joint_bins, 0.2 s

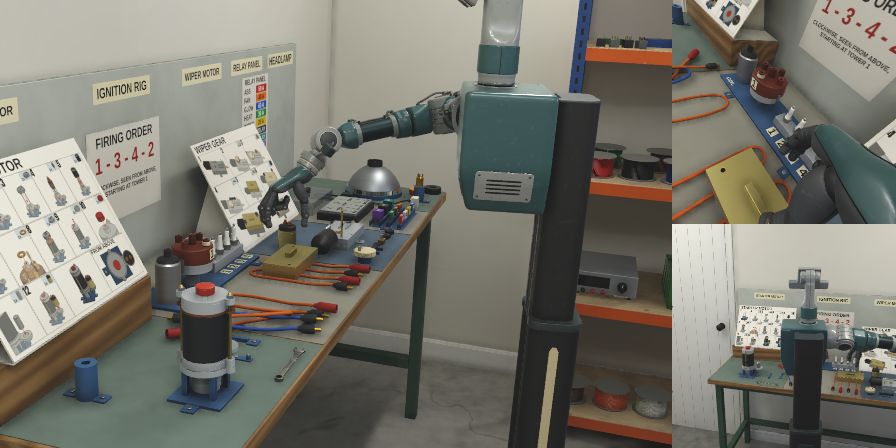R joints 38 79 -53 103 95 -40 -3, 493 -305 113, -8 24 -97, 93 36 1, 71, tips 15 4 124, 24 90 125, 6 90 125, -10 40 66, -21 39 60. Torso joints 785. Base. Camera 178 1514 656, 10 -95 -28, -99 -12 4

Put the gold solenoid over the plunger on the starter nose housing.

127 125 137 93 174 101 58 190 128 128 128 128 128 128 128 128 128 128 128 128 128 128 128 128 128 128 128
